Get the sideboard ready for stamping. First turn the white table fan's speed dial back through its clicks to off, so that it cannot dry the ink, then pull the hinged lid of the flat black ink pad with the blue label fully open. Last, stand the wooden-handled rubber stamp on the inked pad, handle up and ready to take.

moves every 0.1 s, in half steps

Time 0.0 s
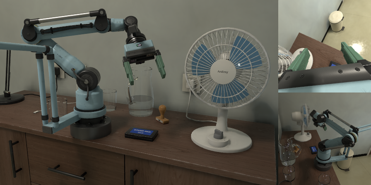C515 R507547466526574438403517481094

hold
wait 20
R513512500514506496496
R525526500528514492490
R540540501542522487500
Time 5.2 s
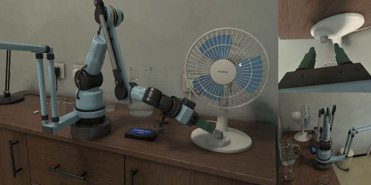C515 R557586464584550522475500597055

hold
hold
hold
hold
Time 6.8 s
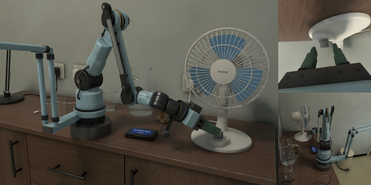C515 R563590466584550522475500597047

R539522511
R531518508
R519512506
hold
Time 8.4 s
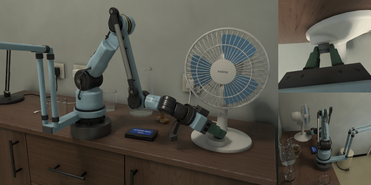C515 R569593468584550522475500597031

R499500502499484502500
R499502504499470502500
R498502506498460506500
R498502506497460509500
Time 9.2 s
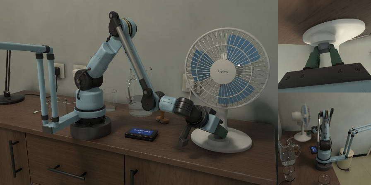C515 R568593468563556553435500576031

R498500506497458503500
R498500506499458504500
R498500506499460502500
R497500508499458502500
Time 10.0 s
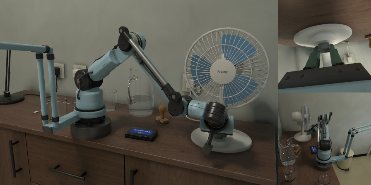C515 R567593469528557577406500534031

R498500506500466500500
R498500506500476500517
R500500506500488500500
hold
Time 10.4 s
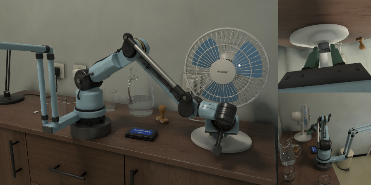C515 R567593470517557581402500520042

hold
hold
hold
R501500498500504500500
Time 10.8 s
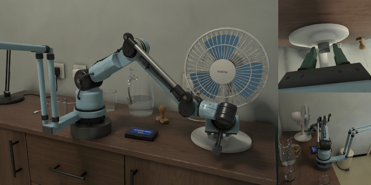C515 R567593470517557580402500520048

R503500499500524500500
R503500497500548500500
R505500497500564500500
R506500496500568500500
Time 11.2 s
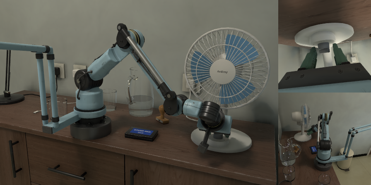C515 R567593470536557574410500544048

R506500496500568500500
R504500495500568500500
R504500495503570497500
R502500494505568491500
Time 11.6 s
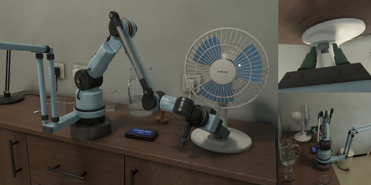C515 R568593469568556548443500582048

R502500494506568489500
R502498494506564489460
R501498496503542492460
R501498496501520496460
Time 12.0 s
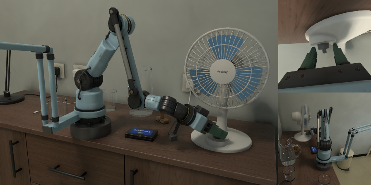C515 R568593468584550522474500597048

R501500498
R500500500500500500460
R500500500500498500469
R500500500500496500500
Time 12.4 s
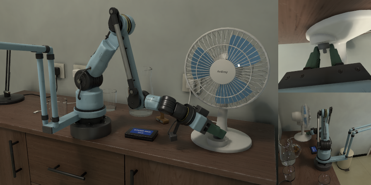C515 R569593468584550522475500597031

R499502502499486502500
R499502502499472504500
R501502504498462506500
R501502504495458509500
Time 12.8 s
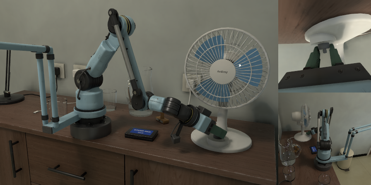C515 R568593468577552536458500591031

R501502504495458509500
R499502504495458509500
R499500504496460505500
R499500504497460503500
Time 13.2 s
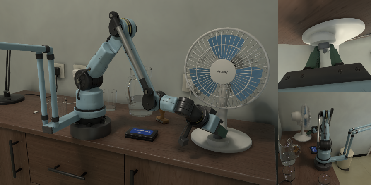C515 R568593469564556552437500578030

R497500503497460501500
R497500503499460502500
R497500503500460500500
R497500503500460500500
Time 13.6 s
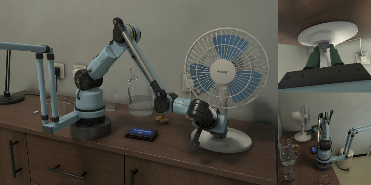C515 R568593469546557568417500556030

R497500503500460500500
R497500503500460500500
R497500503500460500500
R497500503500462500500
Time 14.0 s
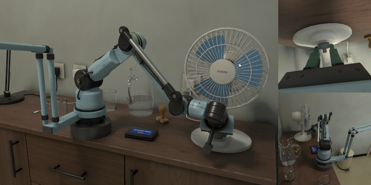C515 R567593470527557577405500532030

R497500503500470500500
R499500502500478500518
R499500502
hold
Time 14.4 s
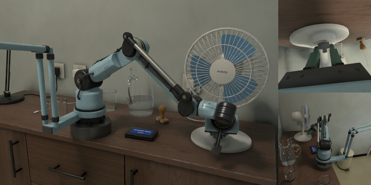C515 R567593470517558580402500521031

hold
hold
hold
hold
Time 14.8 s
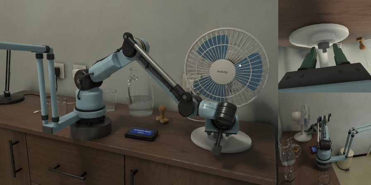C515 R567593470517558580402500520048

hold
hold
hold
hold
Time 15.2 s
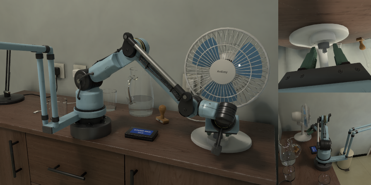C515 R567593470517558580402500520048

hold
R498472493
R492448485499502504506
R469440486494512519500
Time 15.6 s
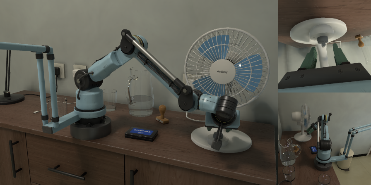C515 R566587468516558580402499521048

R443454494487524538513
R422474506483534551500
R416490512482540553520
R415500516481542551500
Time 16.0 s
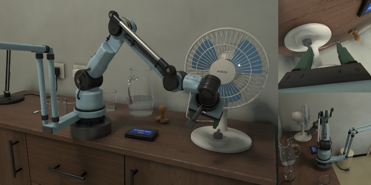C515 R554583469513569571411476540068

R412506517480544548507
R413510520478546547500
R413512522477548545507
R416512525476550541500
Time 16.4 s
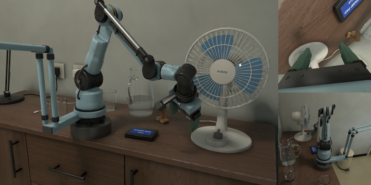C515 R537584472510582556438461568082

R417514529475550538507
R420516532474552535500
R421518535475554532503
R424520538474558527500
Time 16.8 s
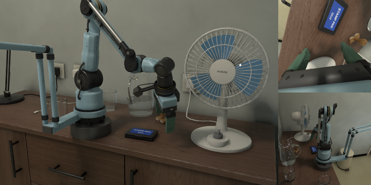C515 R520587479506593537479465591092

R427524543473558525500
R428526546472560520500
R432524545473558516500
R441520539477554511500
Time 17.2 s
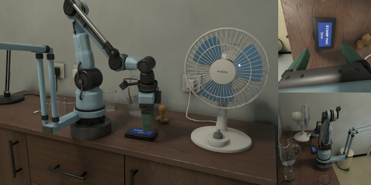C515 R507592487504598517519482597092

R454516531480542508500
R470510520488526504500
hold
hold
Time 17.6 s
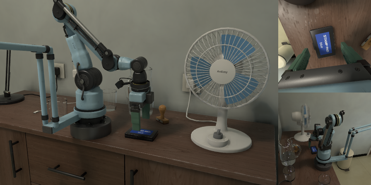C515 R502594490504600509534490593092

hold
hold
hold
hold
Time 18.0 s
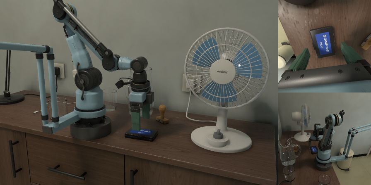C515 R502594490504599509534490593092

hold
hold
hold
hold
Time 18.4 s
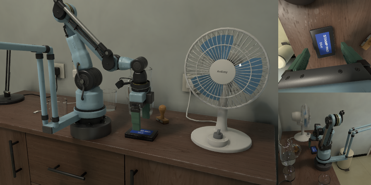C515 R502594490504599509534490593092

hold
hold
hold
hold
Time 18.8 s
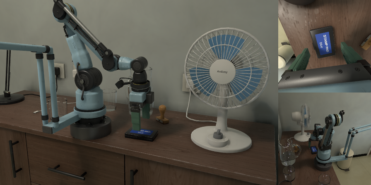C515 R502594490504599509534490593092

hold
hold
hold
hold
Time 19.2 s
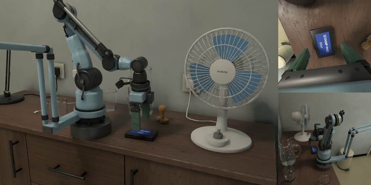C515 R502594490504599509534490593092

hold
hold
hold
R499524502
R497548503
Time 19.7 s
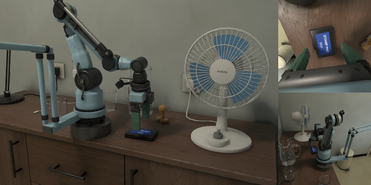C515 R502595490504599509534490593092

R497556503
R497544501
R499524502
R500510500
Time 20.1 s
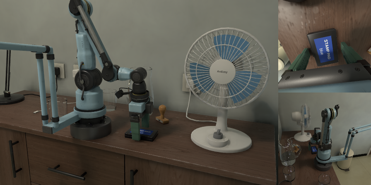C515 R501603491504599509534490593092

hold
R500500500500500500495
hold
hold
hold
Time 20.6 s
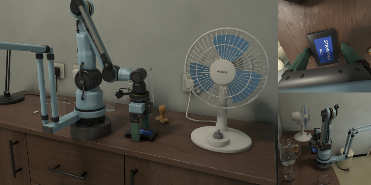C515 R501604491504599509534490593092

hold
R500500500500500500495
hold
R500500500500500500495
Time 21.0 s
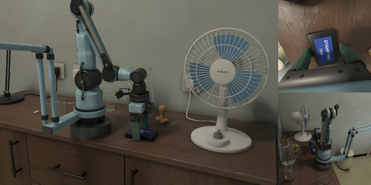C515 R501604491504599509534490593082

hold
R500500500500500500495
hold
R500500500500500500495
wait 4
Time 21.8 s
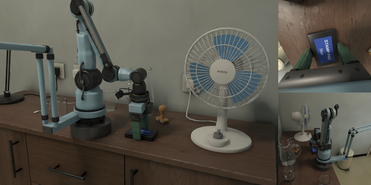C515 R501604491504599509534490593074

R501500498500488500500
R501500498500476500500
R501502498497476501500
R499504496495488503500
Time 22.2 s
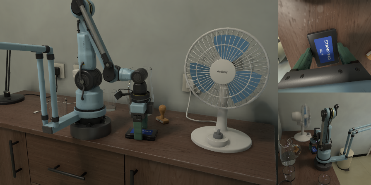C515 R501604491502600509523490597074

R498504493489498503500
R497502491484500503500
R497500489480500504500
R497498491479500506500
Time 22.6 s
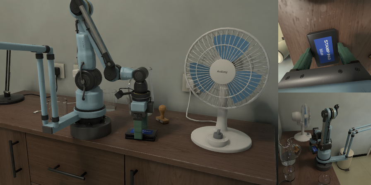C515 R501603489501600503523497597075

R498496493482500504500
R499494497484500503516
R501496498489500501500
R500496500
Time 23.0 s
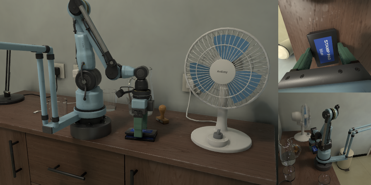C515 R501602489499600492523508597074

hold
hold
hold
R500500500502500501500
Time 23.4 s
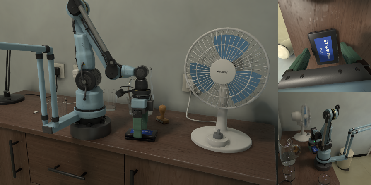C515 R501602489499600492523508597090

R501494498514500496500
R499486496528500490503
R499480496539500485500
R499478496541502484500
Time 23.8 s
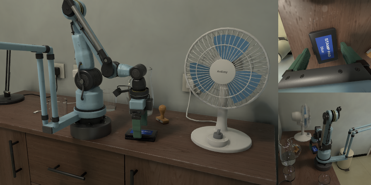C515 R501599488505599511523489597090

R500480494541502484500
R501484492541502484500
R499486489539502483500
R499486489539502483500
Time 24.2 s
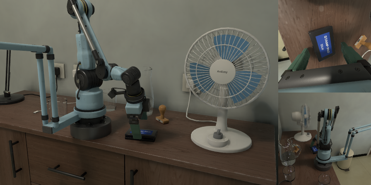C515 R501596486516592536521461590093

R499488491539502485500
R501490492540504486500
R501494496540504486500
R501498503539504485500
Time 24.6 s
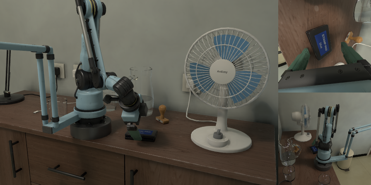C515 R501594485525577558518437575093

R504500514525502489500
R505500523
R505494523502500501500
R504486518
